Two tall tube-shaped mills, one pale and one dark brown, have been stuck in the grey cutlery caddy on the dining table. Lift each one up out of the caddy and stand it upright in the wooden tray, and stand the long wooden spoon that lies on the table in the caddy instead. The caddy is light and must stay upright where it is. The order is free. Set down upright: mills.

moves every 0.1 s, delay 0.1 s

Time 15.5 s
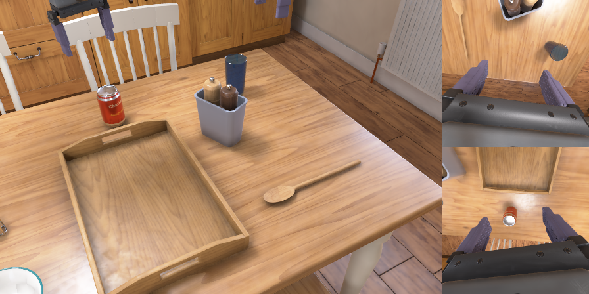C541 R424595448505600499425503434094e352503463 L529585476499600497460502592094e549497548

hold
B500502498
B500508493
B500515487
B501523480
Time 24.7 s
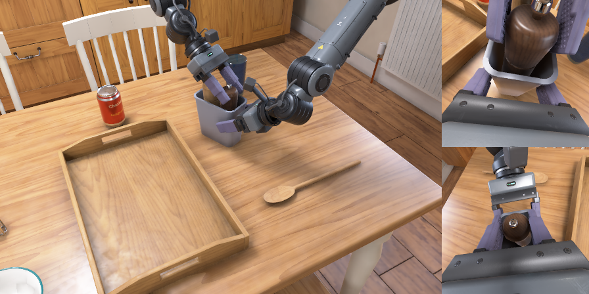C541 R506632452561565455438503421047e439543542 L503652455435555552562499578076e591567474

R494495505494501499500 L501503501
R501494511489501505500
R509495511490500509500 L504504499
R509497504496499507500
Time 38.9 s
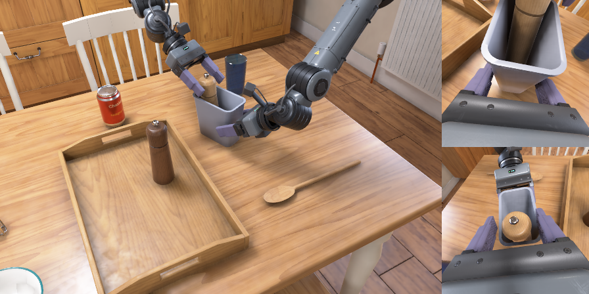C541 R492632465565553446437500423072e429547560 L503656454434554552562500578074e588570477

R500500500500500500460 L501503502
R500500501500500500460
hold
hold
R501501500500500500460
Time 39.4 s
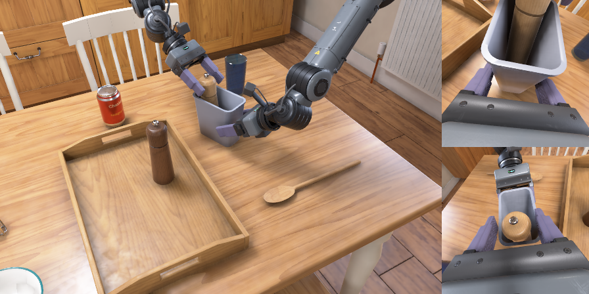C541 R492632465565553446437500423061e429547560 L503656454434554552562501578074e588570476

R501501500500500500460
R500501501500500500490
R500501501500500500490
R500501501500500501490
hold
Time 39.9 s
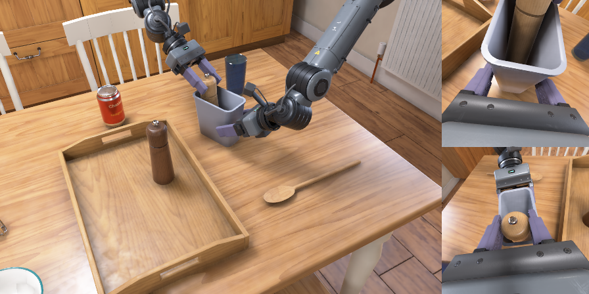C541 R492632464566553446437500423047e429547560 L503656454434554552562500578074e588570476

hold
R500501500500500500500
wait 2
R501500499502500501500
R501499497504500501500
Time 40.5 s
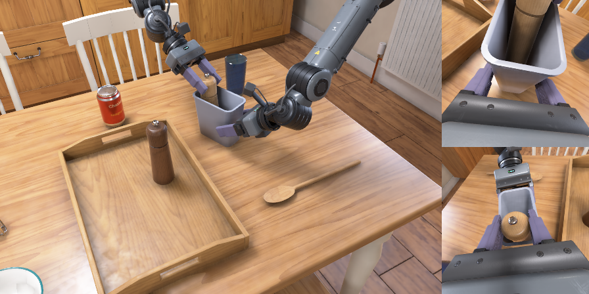C541 R492632464565554446437499423047e429547560 L503656454434554552562500578074e588570477

R498499491508500497500
R495498487510500495500
R502497495503500501500
R511496507494500509500
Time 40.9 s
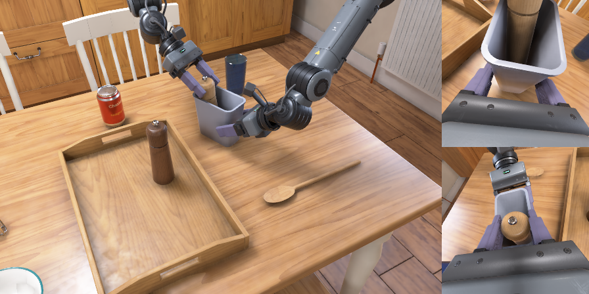C541 R492632461567558453437510423047e431546555 L503656454434554552562500579074e588570476

R514496513490500512500
R513497511491500510500
R503497501499500502500
R493496490508500494500
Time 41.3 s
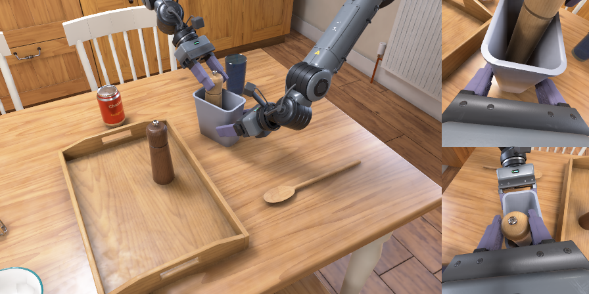C541 R497631465558561446437491423047e429543558 L503656454434554552562501578074e588570476

R488496485512499490500
R490497487510500491500 L501503501
R498497499501500499500
R507496510492500507500
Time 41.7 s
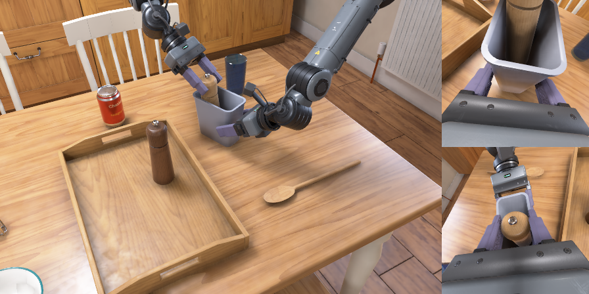C541 R493629459565561455437510423047e432543554 L503656454434554552562500578074e588570476

R509495512491501508500
R507495509493500506500
R502496502499499501500
R496496496504500496500
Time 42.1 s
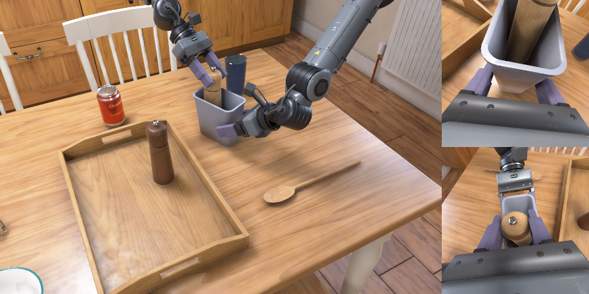C541 R496627464559561448437495423047e429542558 L503656454434554552562500578074e588570477

R496497495504500496500
hold
hold
hold
R500490500e499491500
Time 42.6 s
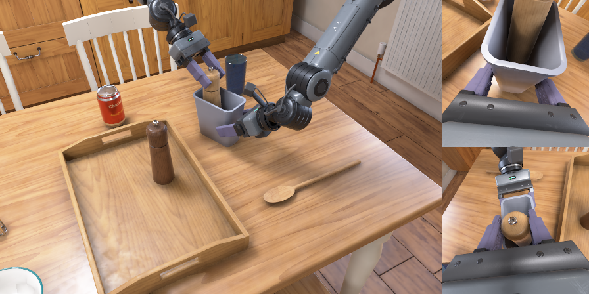C541 R495626462562561451437501422047e430541557 L503656454434554552562500578074e588570477

R500478500
R500466500
R500459501
R499452500
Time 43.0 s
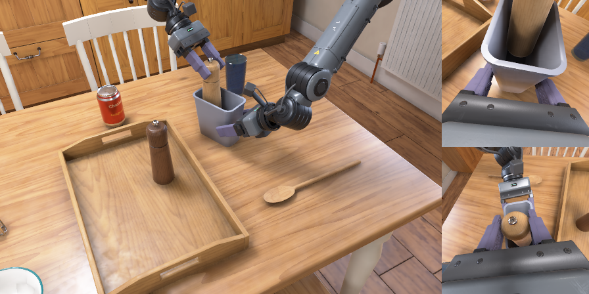C541 R495618462562561450437501422047e428536559 L503656454434554552562500578074e588570477

R497451499500501500500
R484459495500504500500
R469471491500507500500
R458488486500510500500
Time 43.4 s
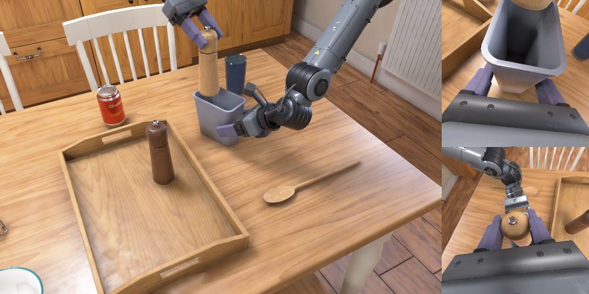C541 R492597461560562449434501424047e426527564 L503656454434554552562500578074e588570477

R453504482500513500500e500501503
R454516478499514500500
R458521474499515500500
R464527471500515500500
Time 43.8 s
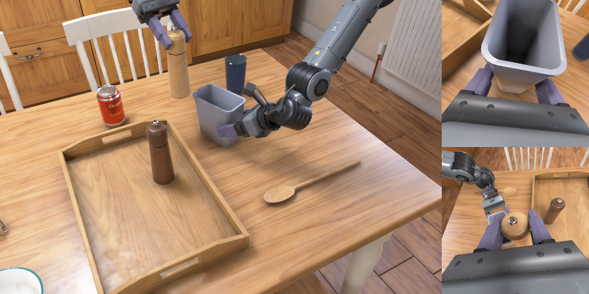C541 R472597453550561438422500437047e425527566 L503656454434554552562500578074e588570476

R468531470500514501500
R472530472500513500500
R476526476500512500500
R482520482500509501500
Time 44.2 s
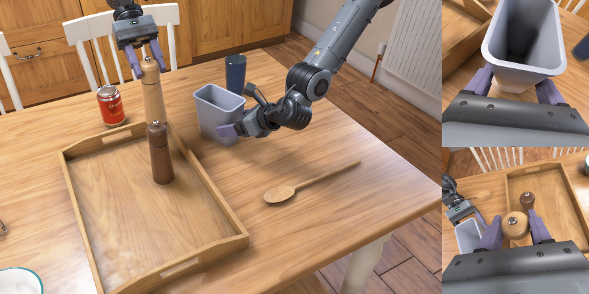C541 R457610440536561430411501455047e428535558 L503656454434554552562500578074e588570477

R489514488500506501500
R495507494500503500500
hold
hold
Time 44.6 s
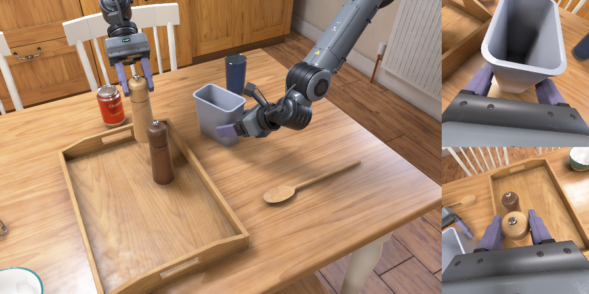C541 R451616434528562426407500464047e431539554 L503656454434554552562500578074e588570477

hold
R500508500
R500517500
R501525501
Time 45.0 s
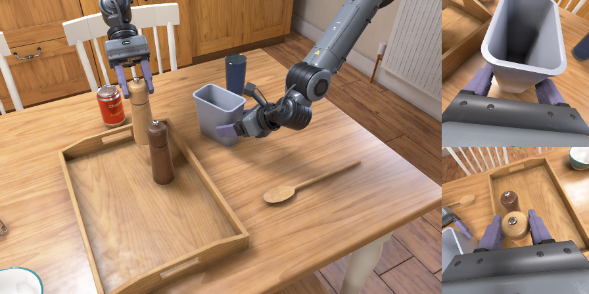C541 R451619434528562427407500464047e431540553 L503656454434554552562500578074e588570477

R500526501
R500523501
R500517501500501500500
R500512501
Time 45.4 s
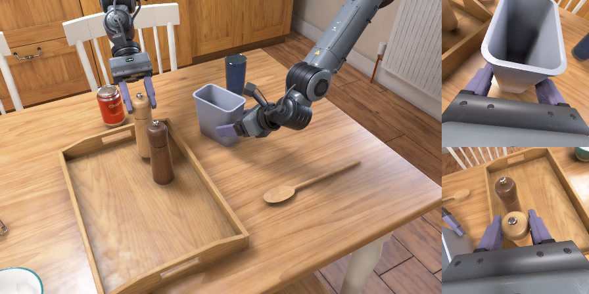C541 R451629434528562426407500464047e434547551 L503656454434554552562500578074e588570477

R501509500500500500525 L501502502500500500520
R501506500
hold
R499501501
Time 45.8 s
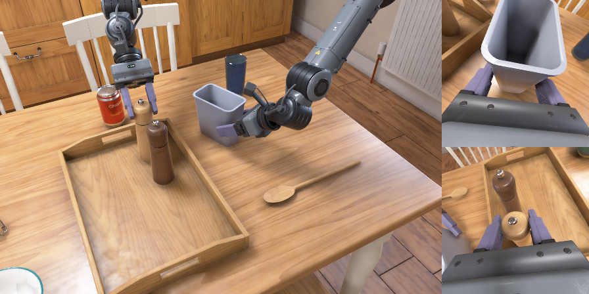C541 R452633434528561426406500465048e435549550 L503656454434554552562501578074e588570476

hold
L500500499
hold
hold
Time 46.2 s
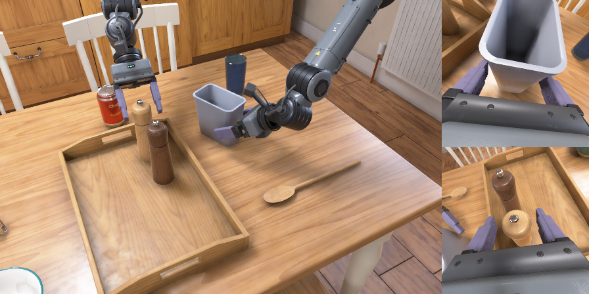C541 R451633434528562426406500465072e435549550 L503656455434554552562500578094e588570477

hold
R499498502 L505494496
R498495505 L510487491
R498493506e495490504 L518481485500498499500
R498492507e494492507 L525479483500495499492
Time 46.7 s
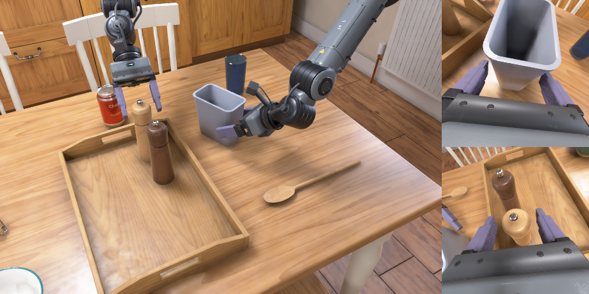C541 R451632435528562426406500465072e434548551 L505653453434554552562501578094e591568474

R497490508e493493510 L534483480500490500500
R497490511 L540489480501485500483
R496488513 L543496481501480500500
R495487515 L543501480500476499491
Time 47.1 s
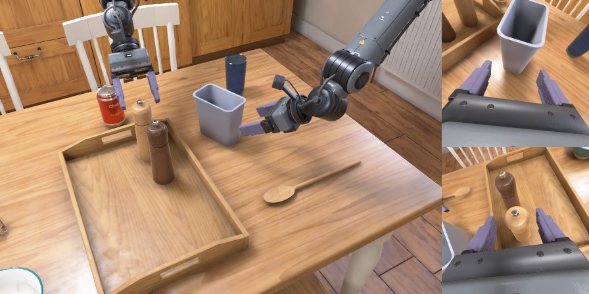C541 R450627439528561426406500465072e431544555 L520646444427555541549500587077e615561466

R494487516 L545502481500475499500
R494486516 L545502481500475500491
R494488516 L546503480500475500500
R494489515 L546503480500475499491
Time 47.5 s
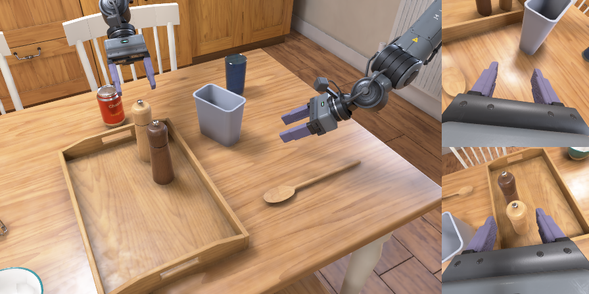C541 R447621446528561426406500465072e427540563 L540647436418556511513499599059e645563471

R495491513 L546503480500475499500
R496492511 L545503481500475500494
R497494510 L542503483500478500500
R497496509 L536502485500482499497
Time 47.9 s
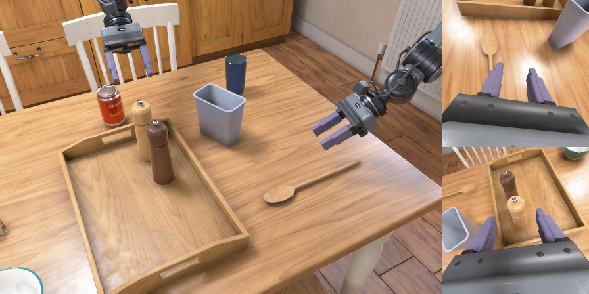C541 R445617452528561426406500465072e424537570 L561648427421557480475499597044e664563481

R497496506 L527501488499486499500
R498497504 L518502493499491500500
R499498502 L509502497500496500500
hold
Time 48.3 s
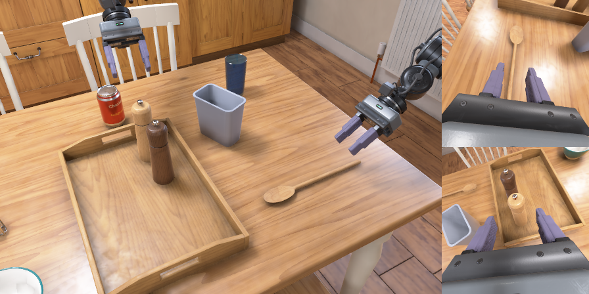C541 R444615455528562426406500465072e423536573 L573649422427558463454500589041e671561486

hold
L500500500500500500500
L499501500
L496507499
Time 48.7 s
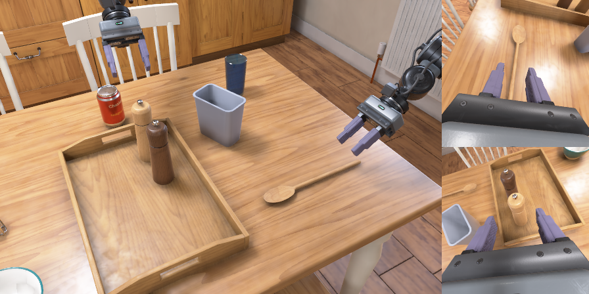C541 R444615455528562426406500465072e423536573 L574649422428558462453500588041e671561486

L492514497500500500497
L488522496
L485527495
L486529496500501500500
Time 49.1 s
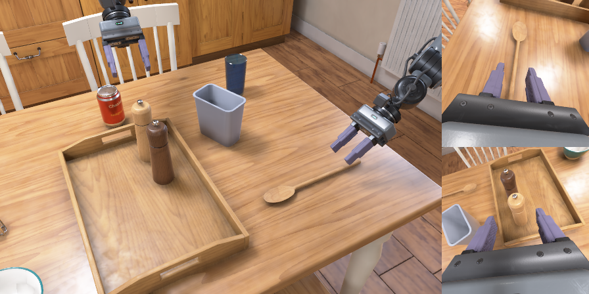C541 R444615455528562426406500465072e423536573 L570656420428558462453500588041e666566484

L489527496500501500497
L493522497
L496515498
L498508499
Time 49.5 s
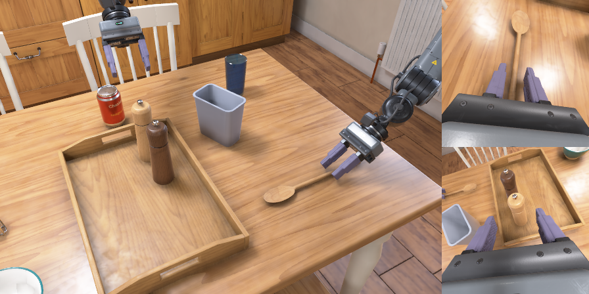C541 R443615455528562426406500465072e423536573 L565667419427558463454500589034e657574483

hold
L500501500
L500501500500499500466
hold
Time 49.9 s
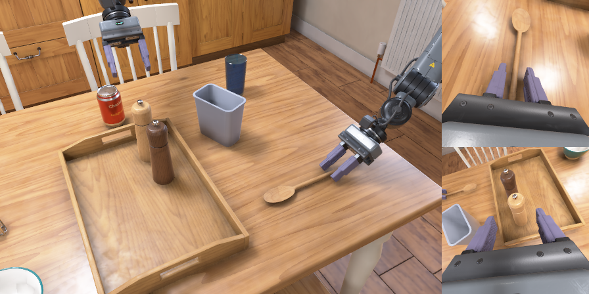C541 R444615455528562426406500465072e423536573 L565668418427557462454500589034e656575483

hold
hold
hold
hold
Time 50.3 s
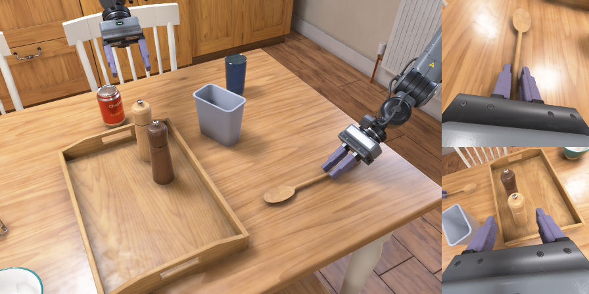C541 R444615455528562426406500465072e423536573 L565668419428557462453500589013e656575483

hold
hold
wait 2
L499492501
L498481501501500500500
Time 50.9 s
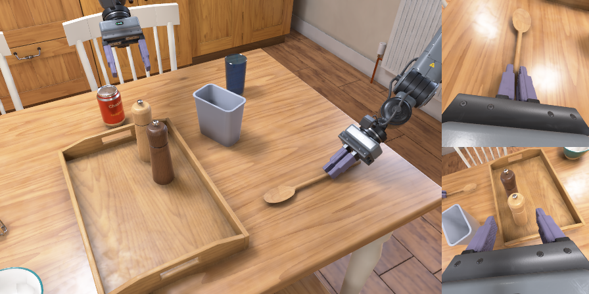C541 R444615455528562426406500465072e423536573 L565668418427557462454500589011e656575483

L496468502503497502500
L493461506507493505500
L487460513512489508500
L482461517516485511500
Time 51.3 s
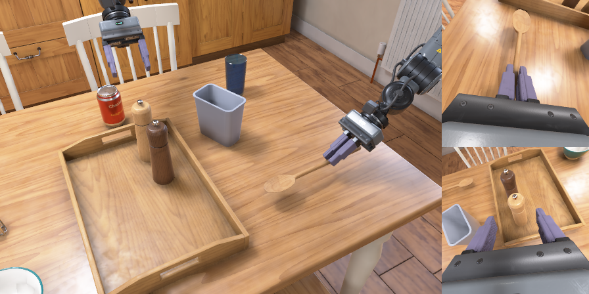C541 R444615455528561426406500465072e423536573 L564655420428557461449493586011e662569483

L480463518518483512500
L481464518518482512500
L482466517518483512500e506494501
L482468516518483513500e503495499
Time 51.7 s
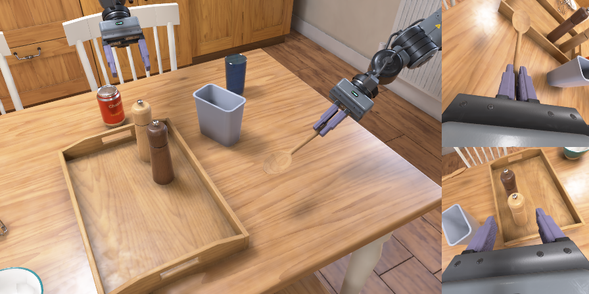C541 R444615455528562426406500465072e423536573 L555639428428555457433463564011e667566485

L482469516518483513500
L482471517518483513500
L483473516517483513500
L483474516517483513500
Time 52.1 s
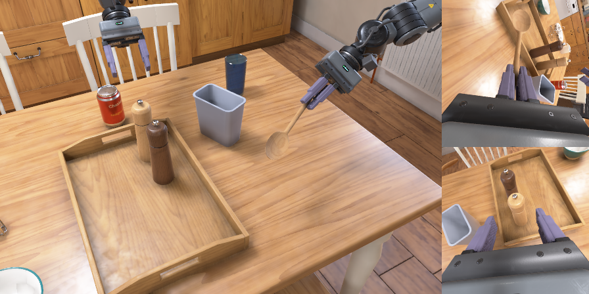C541 R444615455528562426406500465072e423536574 L547625435430553453430435531011e668565485

L483475515518483513500
L484477515518483513500
L484478515517483513500
L484479515517483513500
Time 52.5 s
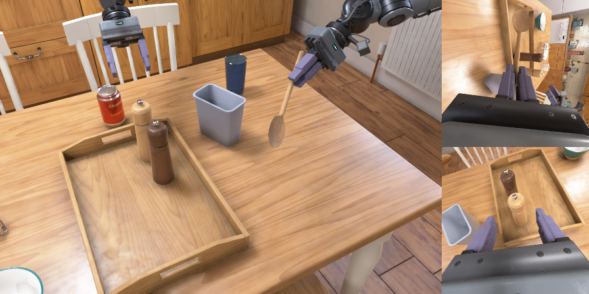C541 R444615455528562426406500465072e423536574 L540614442432553449442419494011e665567484

L484480515517483514500
L484481515517482514500
L485482515517482514500
L485483514517483514500
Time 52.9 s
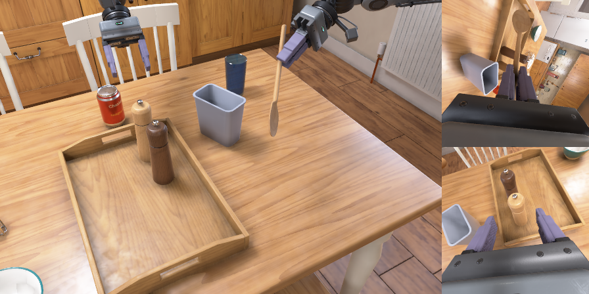C541 R444615455528562426406500465072e423536574 L533605449435552445467415459011e658573483

L485485514517483514500
L485486515517483514500
L485487515517483514500
L485487514516482514500
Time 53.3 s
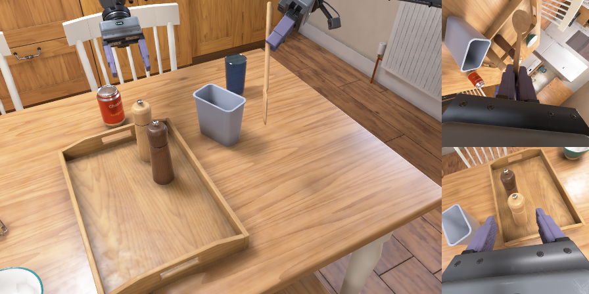C541 R444615455528562426406500465072e423536574 L526598455439553442499426433011e648582484

L484488515516482514500
L484489515516482514500
L485490515516482514500
L485491515516482515500
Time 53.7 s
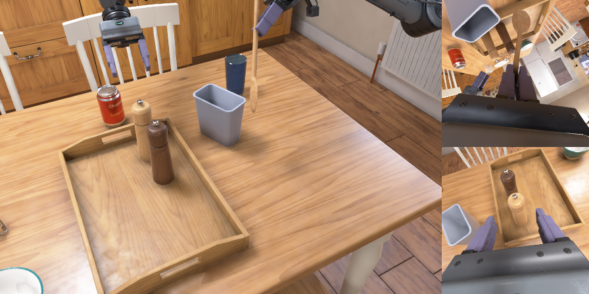C541 R443615455528562426406500465072e423536574 L519592462443555439534448421011e630598494

L485492515516483515500
L485492515515483514500
L486495515514484513500
L488496513511486512500
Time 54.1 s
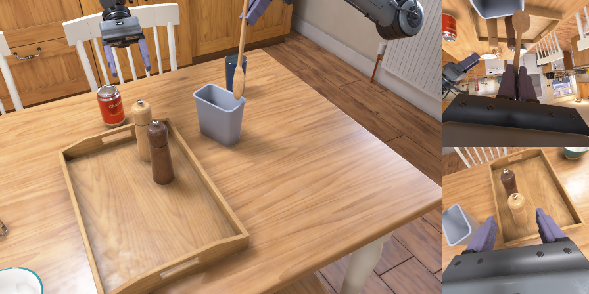C541 R444615455528562426406500465072e423536573 L513589469447558438564479426011e618602498

L491497509508490509500
L493498506506494505500
L496500504504497503500
L499500502501499501500
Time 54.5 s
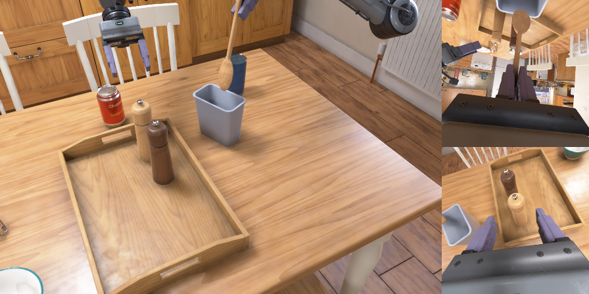C541 R444615455528562426406500465072e423536573 L508588473449560438577498436011e612600496

hold
hold
L499509499
L498520497
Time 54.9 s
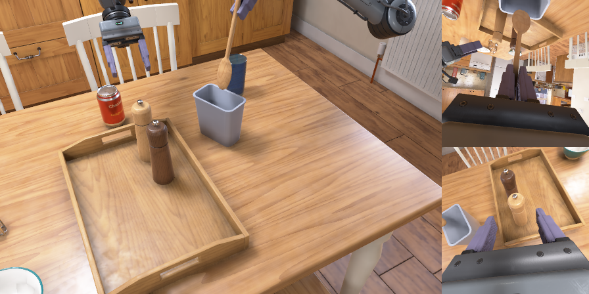C541 R444615455528562426406500465072e423536574 L508588473449560438577500437011e612600496

L497529496
L496536496
L496540496
L497542496
